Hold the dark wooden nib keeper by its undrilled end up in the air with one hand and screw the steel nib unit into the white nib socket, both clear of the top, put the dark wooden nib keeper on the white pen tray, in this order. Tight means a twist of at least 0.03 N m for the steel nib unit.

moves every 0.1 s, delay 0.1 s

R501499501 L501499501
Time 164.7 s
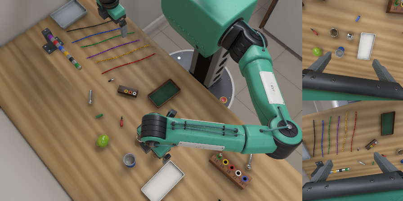C566 R460733431500600500565500424110e415695511 L496752316501600500565499424110e588709313

R501499501500508500500 L498501506500502500500
R500499501500520500460 L495503514501505499460
R500500501500534500460e505491505 L490507526501509498460
R500500502500545500460 L485510536502512498460
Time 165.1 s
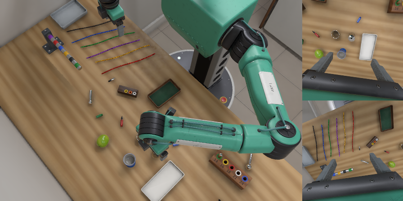C566 R460733431500600500549500413078e415694511 L495753319502600501561500421091e587710313

R500499502500550500460e509485507 L483511541502513497500
R501499501500551500500 L483512543502513497500
R501499501500551501500e510484506 L483512542502514497500e468496503
R501499501500552501500 L483512541502514497500
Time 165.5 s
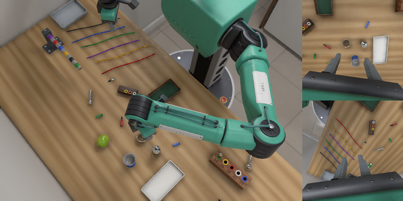C566 R460733431500600500469500405030e420686515 L487759338507600503542499409062e573709314

R501499501499552500500e511484506 L483512542501513497500
R501499501499551500500 L483512542501513497500
R501499501500551500500e512483505 L483512542501514497500
R501500501500552500500 L483512541501514497500
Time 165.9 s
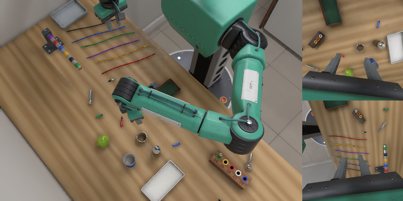C566 R460733431500600500417500444030e424681517 L480764354512599502526499403062e561709316

R501499500500552501500e514483504 L483512541501513497500
R501499501500551500500 L483512541501513497500
R501499501500549500500e516483504 L484513541501513497500e461504518
R501499501500545500500 L483512540501513497500e461503520
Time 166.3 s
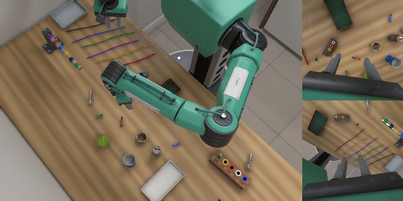C566 R460733431501600500403501526030e432671520 L472771373518598500504500400062e540710324

R498499502500536501500 L484512540500513497500
R493499504500527501500 L484514540500514497500
R485500507500521500500e492510508 L484518538500514497500
R478499509500519500500e488515512 L484521535500513498500
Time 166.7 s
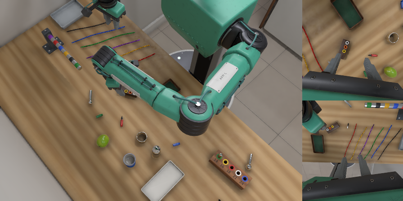C566 R457733432500600500421500562030e435668522 L465776388522597497486500401062e528712332

R476500510500519500500e492512513 L488526528500511498500
R480499509500519501500e492513511 L495528517500509498500
R486499507500516501500e491513507 L499525507500505499500
R491499503500512501500e495508504 L501518502500502500500
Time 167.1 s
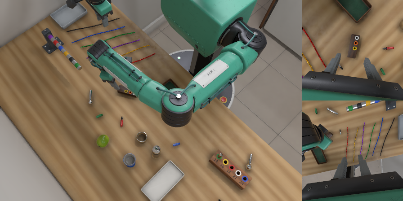C566 R447733437500600499444501583030e430675528 L461788398525596493471500404062e515720341

R495499502500508500500 L502510500
hold
L501499500
hold
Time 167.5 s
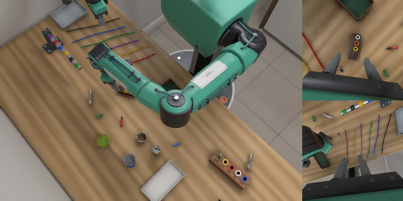C566 R445733437501600499450501586030e430676529 L461791398525597492470500404062e515721341

hold
hold
R502499500
R503498500 L502498500
R504498499
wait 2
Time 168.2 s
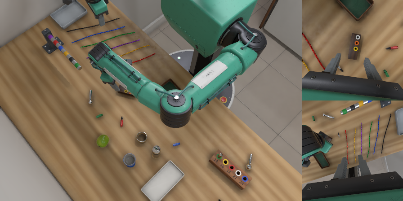C566 R446733437500600499450501586030e430676529 L461791398525597493470500404062e515721341

hold
L502505499
L503511498
L503517497
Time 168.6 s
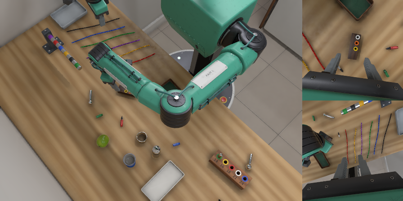C566 R446733437500600499449501586030e430676529 L461792398525597492470500404062e515722340

R501499500 L502521497
L502524498499501501500e498511500
L503523500e497511501
L503520500e498509501
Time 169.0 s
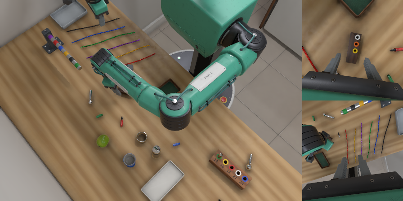C566 R446733437501600499449501586030e430676529 L462802397524597492470499405062e514727340

L502516499e499509500
L502510499
L502505500
L502503501
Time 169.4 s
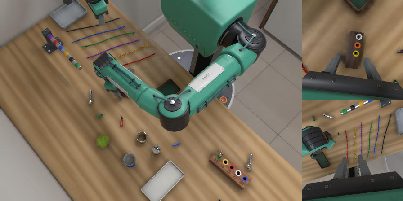C566 R446733437500600499450501586030e430676529 L462808397524597492470499405062e514729340

hold
hold
hold
L500499500
L500499500500499500460
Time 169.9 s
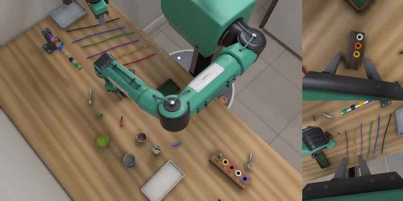C566 R446733437500600499450501586030e430676529 L462809397524597492470499405062e514730340

L500499500500500500460
L501499500500500500460
L502499500500500500469
L502498500
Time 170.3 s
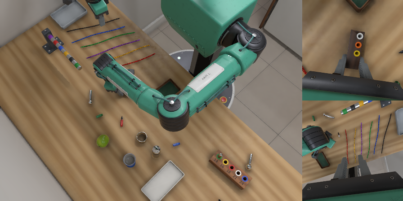C566 R446733437500600499450501586030e430676529 L462809397525597492470499405031e513730341

L501495500
L501489500
L501480500
L501472500
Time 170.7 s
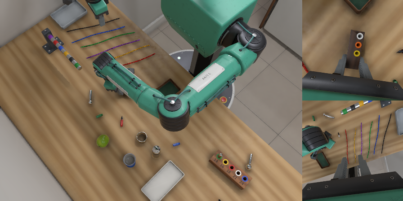C566 R446733437501600499449501586030e430676529 L462804397525597492470499405031e514728340

L501469499
L501472499e503484500
L501482500
hold
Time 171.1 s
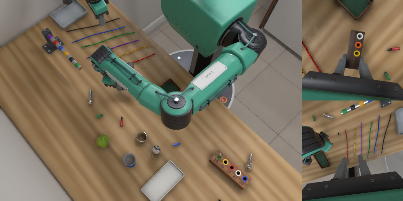C566 R446733437500600499449501586030e430676529 L462794397524597492470499405031e515723340

hold
hold
hold
L504499494501503503500
L507498489503506507500
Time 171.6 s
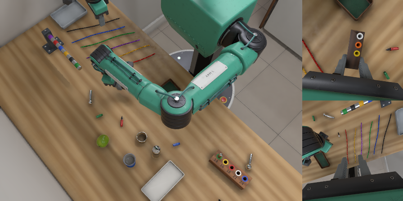C566 R446733437501600499449501586030e430676529 L462794396523597492468499405031e516722339

L510497484504508510500
L510497483505510512500
L507497487506511512500
L504498492506514511500
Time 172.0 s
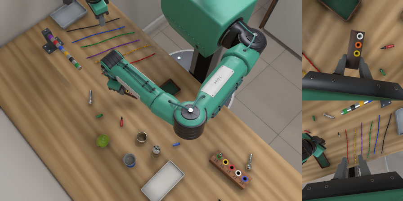C566 R446733437500600499449501586030e430676529 L465793390506600497455500410031e528723329

L502498496504529507500e515505489
L502499499502545503500e507503495
L501499500500553501500
L501499501499556501500
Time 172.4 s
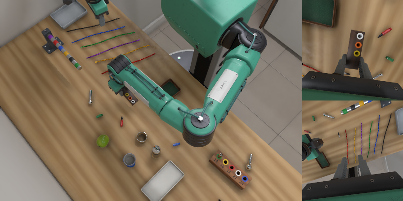C566 R446733437500600499450501586030e430676529 L466793389500600501419500441031e532724326

L501499500499556501500e499504500
L501499500499555500500
L501499500500555500500
L501499500500556501500e501504499
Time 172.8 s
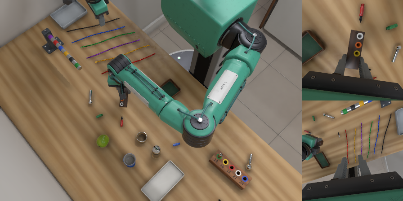C566 R446733437500600499449501586030e430676529 L466792389500600500404500529031e532727325

L501499500500556501500
R502500500500500501500 L502499500499555501500
R503508496500500502500 L501500500499551501500e500505499
R504518491499500502500 L501499499500544502500
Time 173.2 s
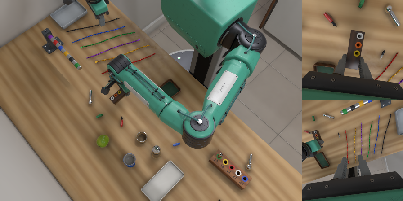C566 R446734437499600499449500586030e430676528 L466793389500600500454500589031e532728325

R505530486498500503500 L503500495498531506500
R505539482498500504500 L506503489497518510500
R507543480498500504500e494500469 L510504482498513513500
R508544479498500504500 L513505478498511514500
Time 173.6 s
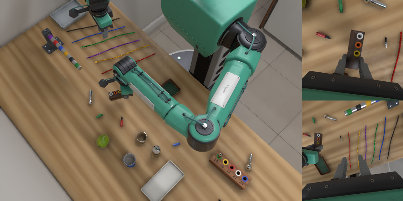C566 R447748431495600497450500586030e428676522 L467794386490599498484500599031e536729323

R508543479497500504500 L510508483499509511500
R507543481497500504500 L505512492499506508500e519508491
R505543482497500504500 L501518498500503504500e507509497
R505544482497500505500e497506458 L500520500
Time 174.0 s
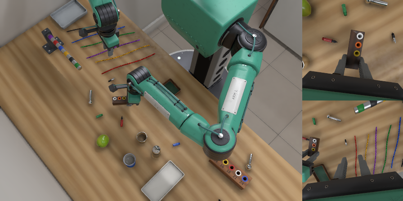C566 R450769421489599494450499586030e425677503 L470799380475597499496500600031e549733316

R505545483497500505500 L501519501
R504544485497500504500e488522462 L501516501
R503541491498500503500e486530471 L501514501
R501535495498500502500e486530480 L500510501
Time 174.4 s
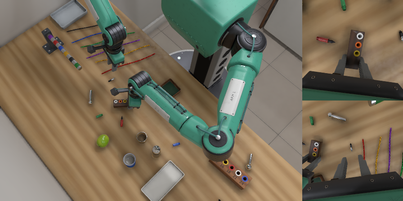C566 R451786415483598491450499586030e423682490 L470806380475597500497500600031e549736316

R501525499e488527488 L500506501
R501516501e489521496 L501504501
R501507501e494512498
hold
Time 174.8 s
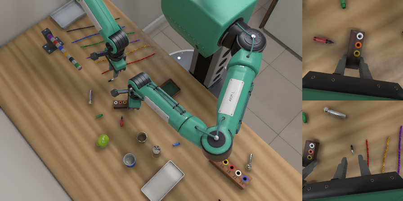C566 R451796414482598490450499586030e418692484 L470809380475597499497500600031e548738316

hold
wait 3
R499499501
hold
hold
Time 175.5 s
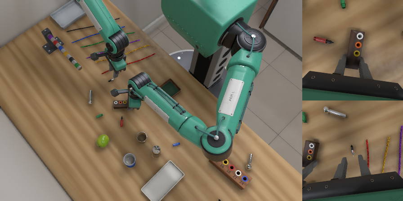C566 R451796414482598490450499586030e417693485 L470809380475597499497500600031e548738316

hold
hold
L501500500500500500524
hold
hold
